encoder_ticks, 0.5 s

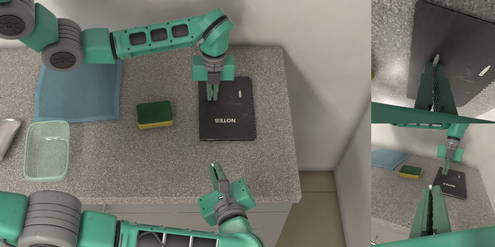R joints 2 4 56 16 116 -124 93, 477 -26 157, -20 95 -24, 88 28 37, 4. L joints 9 11 7 77 153 120 42, 487 254 12, 0 -24 -97, 100 0 0, 5. Torso joints 422. Camera 417 -595 1248, 0 53 -85, 100 0 -1
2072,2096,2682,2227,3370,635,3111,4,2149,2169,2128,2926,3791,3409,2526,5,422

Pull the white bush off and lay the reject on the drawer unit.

2072,2096,2682,2227,3370,635,3111,0,2149,2170,2127,2924,3792,3407,2527,20,422
